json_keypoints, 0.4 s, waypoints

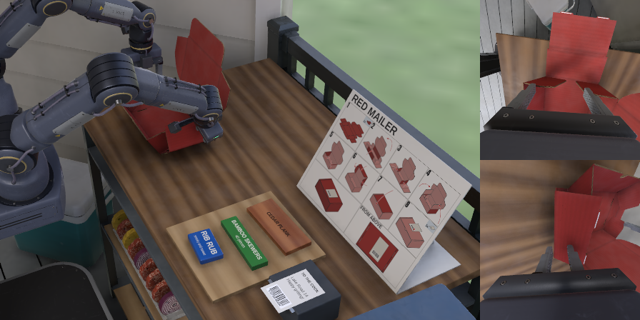R 552 -178 949, 20 54 -82, -14 84 52, 29. L 495 129 949, -7 0 -100, 100 5 -7, 96. Base. Camera -73 -1542 2043, 37 69 -62, 88 -47 1
{"right": {"points": [528.5, -242.8, 1046.8, 555.5, -198.0, 936.1, 548.5, -157.1, 961.7]}, "left": {"points": [503.3, 129.6, 1068.9, 553.3, 132.0, 945.3, 437.4, 126.3, 953.0]}, "base": [0.0, 0.0, 0.000]}

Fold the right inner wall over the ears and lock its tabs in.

{"right": {"points": [525.2, -232.6, 1048.3, 558.4, -201.5, 931.0, 546.9, -137.2, 969.3]}, "left": {"points": [503.2, 129.6, 1066.0, 549.7, 131.6, 943.7, 445.6, 126.4, 948.6]}}
